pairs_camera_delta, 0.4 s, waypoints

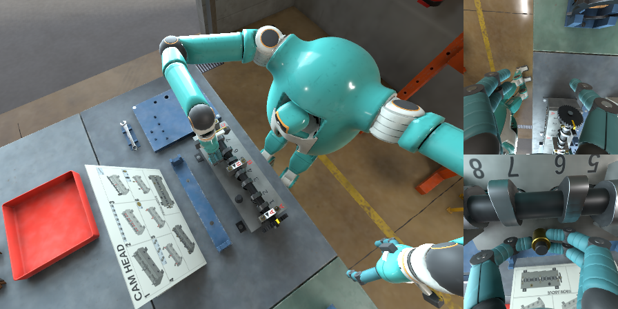R -76 3 787, 3 45 89, 53 75 -40, 18, tips 0 -19 128, 12 15 130, -12 16 131. L 344 268 526, 2 41 91, -85 49 -20, 95, tips 0 57 145, 12 -56 146, -12 -56 147. Base. Camera 822, -1 -41 -91

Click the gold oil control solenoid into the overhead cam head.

R: position x=+0 y=+5 z=+12 rotation rx=+0.2 ry=+0.1 rz=+0.0 grip=-15 thumb thumb_x=+0 thumb_y=+15 thumb_z=-10 index index_x=+0 index_y=-14 index_z=-8 middle middle_x=+0 middle_y=-16 middle_z=-9 | L: position x=+0 y=+0 z=+0 grip=+1 thumb thumb_x=+0 thumb_y=+0 thumb_z=+0 index index_x=+0 index_y=+0 index_z=+0 middle middle_x=+0 middle_y=+0 middle_z=+0
